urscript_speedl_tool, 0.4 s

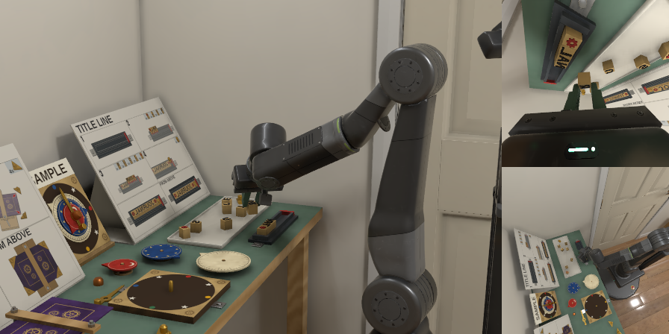R 1 507 1662, -16 74 65, -97 -1 -22, 21. Base. Camera 584, 0 25 97, 100 0 0

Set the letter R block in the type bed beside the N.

speedl(in_tool([0.005, -0.111, 0.021, 0.77, -0.01, 0.83]), a=5)
rq_move(255)
set_base([0.000, 0.000, 0.000])
